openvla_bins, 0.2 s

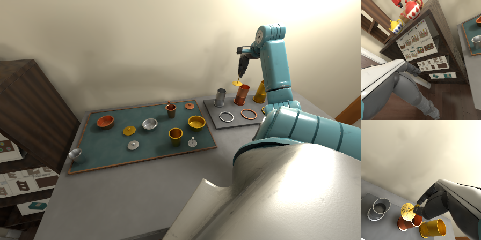R 294 -226 687, 0 69 72, 9 -72 69, 0, tips 15 38 124, 16 59 125, 7 45 62. L -500 232 212, 0 71 71, 79 44 -44, 96, tips 15 12 123, 21 -106 124, 4 -106 125. Base. Head -52 45. Camera 1328, 0 -71 -71

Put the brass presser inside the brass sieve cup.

166 120 130 127 137 137 0 128 128 128 128 128 128 128 128 128 128 128 128 128 128 128 255 128 128 128 128 128 128 128 128 128 128 128 128 128 128
